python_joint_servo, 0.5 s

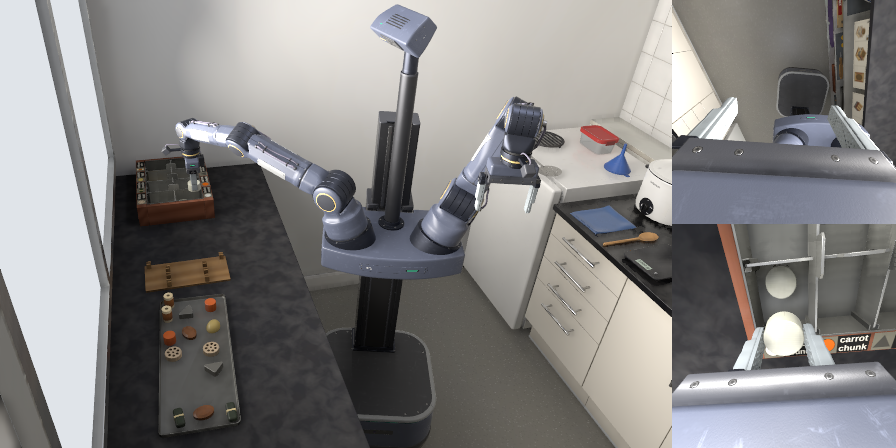R joints 116 54 -24 36 32 78 -58, -258 -731 128, 0 0 -100, -95 -30 0, 45. L joints -19 15 3 60 -21 111 15, 427 208 517, 0 0 -100, 0 -100 0, 110. Torso joints 563. Base. Camera 1637 -205 1248, -83 1 -56, -2 100 5
right.servo_j([2.022, 0.936, -0.423, 0.624, 0.561, 1.355, -1.016])
right.gripper.move(0.045)
left.servo_j([-0.325, 0.270, 0.053, 1.049, -0.363, 1.935, 0.265])
left.gripper.move(0.110)
torso.move(0.563)
base.move(0.000, 0.000, 0.000)

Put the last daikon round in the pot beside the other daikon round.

right.servo_j([2.007, 1.036, -0.412, 0.651, 0.582, 1.230, -1.042])
right.gripper.move(0.044)
